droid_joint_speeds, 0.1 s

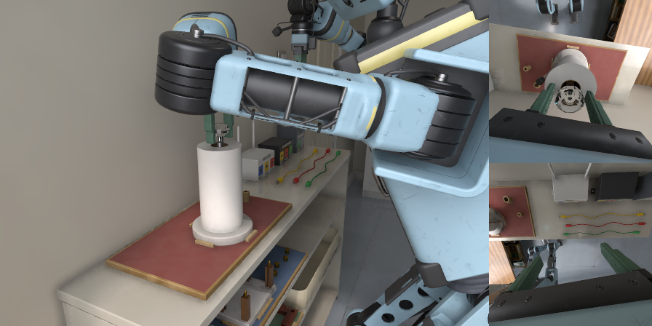R joints 170 77 -106 121 -59 115 -131, 324 -380 365, 0 0 -100, 0 -100 0, 110. L joints 127 22 -84 102 103 -98 -115, 447 51 258, 0 0 -100, 29 96 0, 57. Torso joints 416. Base. Camera 168 808 446, 27 -91 -30, -96 -28 -1

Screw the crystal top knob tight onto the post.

[0.00, 0.00, 0.00, -0.01, 0.00, 0.01, 0.00, 0.00, 0.20, -0.01, -0.23, -0.02, 0.15, 0.17, 2.16, 0.48, -0.002, 0.000, 0.000, 0.00]
